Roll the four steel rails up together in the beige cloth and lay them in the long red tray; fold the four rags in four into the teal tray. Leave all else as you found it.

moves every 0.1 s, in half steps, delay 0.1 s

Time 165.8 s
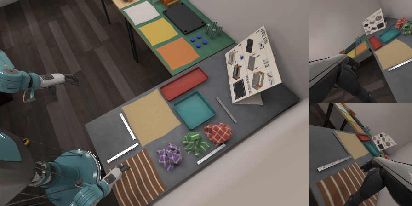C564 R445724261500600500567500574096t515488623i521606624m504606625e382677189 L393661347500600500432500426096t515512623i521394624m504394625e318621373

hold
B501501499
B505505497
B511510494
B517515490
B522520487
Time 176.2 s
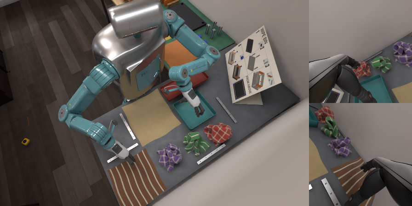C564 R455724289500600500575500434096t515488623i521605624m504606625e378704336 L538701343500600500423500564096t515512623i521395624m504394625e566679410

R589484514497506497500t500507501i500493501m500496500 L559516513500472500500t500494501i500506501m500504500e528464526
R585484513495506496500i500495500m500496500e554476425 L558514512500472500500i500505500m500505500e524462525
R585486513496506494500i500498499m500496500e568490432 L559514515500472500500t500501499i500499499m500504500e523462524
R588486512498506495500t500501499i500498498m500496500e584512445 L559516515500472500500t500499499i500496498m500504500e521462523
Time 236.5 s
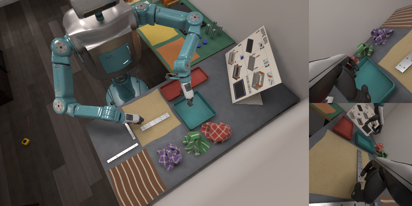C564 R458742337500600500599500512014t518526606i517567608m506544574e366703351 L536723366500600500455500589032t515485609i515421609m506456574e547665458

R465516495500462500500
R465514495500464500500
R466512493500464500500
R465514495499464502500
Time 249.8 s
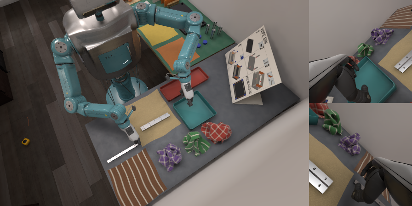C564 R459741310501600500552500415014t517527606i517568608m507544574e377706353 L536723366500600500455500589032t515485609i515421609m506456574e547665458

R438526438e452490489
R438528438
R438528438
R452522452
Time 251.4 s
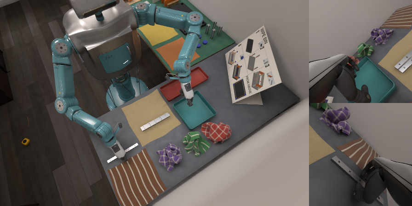C564 R443754294500600500552500415014t517527606i517568608m507544574e368706353 L536723366500600500455500589032t515485609i515421609m506456574e547665458

R500512500
hold
hold
Rt501503500i500498501
Rt500505500i500496501
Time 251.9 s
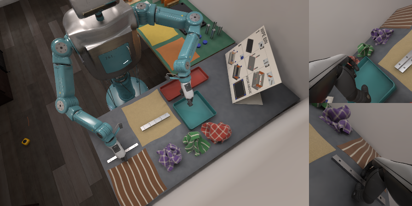C564 R443755294500600499552500415014t517527606i517567607m507544574e368707353 L536723366500600500455500589032t515485609i515421609m506456574e547665458

hold
Rt500503500i500495500
Rt500497500i500495500
hold
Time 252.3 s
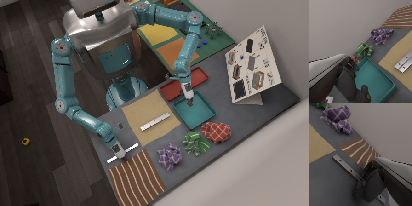C564 R443755294500600499552499415007t517531606i518561607m507544574e368707353 L536723366500600500455500589032t515485609i515421609m506456574e547665458

Ri500496500
Ri500496501
Ri500496501
Rt500501500i500500499
Rt500504499i500499498m500500498
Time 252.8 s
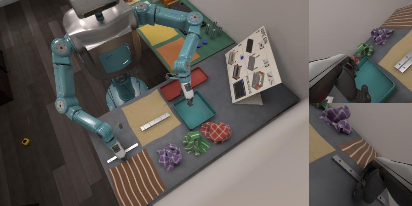C564 R443755294500600499552499415008t517527606i518557608m507544574e368707353 L536723366500600500455500589032t515485609i515421609m506456574e547665458

Rt501506498i501497497m500500497
hold
Rt501504499i501495499m500500497
Rm500500497
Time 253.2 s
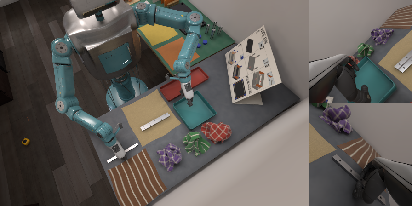C564 R443755294500600500552500415005t518531606i519558606m507544571e368707353 L535723367500600500455500589032t515485609i515421609m506456574e547665458

Rm500500497
Rt500503498m500500497
hold
Rm500500497
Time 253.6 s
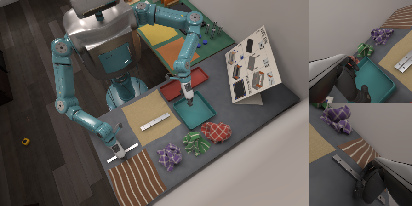C564 R443755294500600499552499415004t518532606i519558608m507544567e368707353 L535723367500600500455500589032t515485609i515421609m506456574e547665458

hold
R500500500m500500497
R500494500
R500488500
R501480498i501493496m500501498
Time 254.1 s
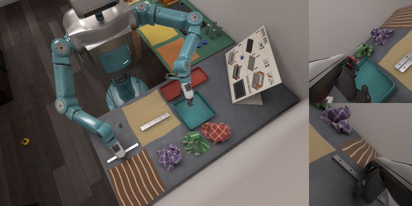C564 R443755294500600500552500415004t518533606i519558608m507544564e367706353 L536723366500600500455500589032t515485609i515421609m506456574e547665458

R501476498
R500474500
R500472500
R500472500
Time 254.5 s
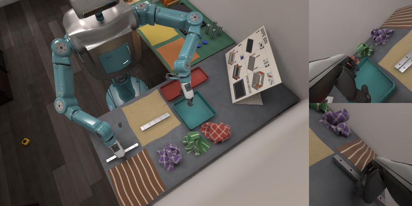C564 R443750294500600500552500415004t518533607i518558608m507545562e367705352 L536723366500600500455500589032t515485609i515421609m506456574e547665458

R500482500
hold
hold
hold
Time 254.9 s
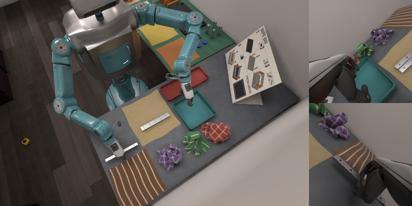C564 R443747294500600500552500415004t518533607i518558608m507545562e367704352 L536723366500600500455500589032t515485609i515421609m506456574e547665458

R519488526
R538480552
R544478565500498500500
R543480564e520504503
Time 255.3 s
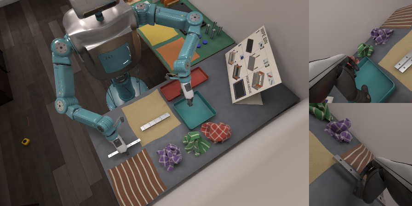C564 R448744301500600500552500415004t518533607i518558608m507545562e368705352 L536723366500600500455500589032t515485609i515421609m506456574e547665458

R545480561
R547482560
R552488561
R554494557
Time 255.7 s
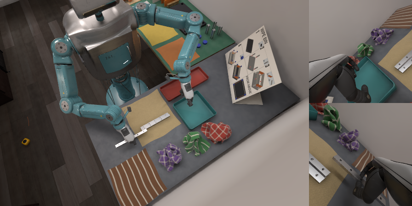C564 R458741314500600500553499415004t518533607i518558608m507545562e374707353 L536723366500600500455500589032t515485609i515421609m506456574e547665458

R557498556t499502498
R557498556
R557498556
R555498555
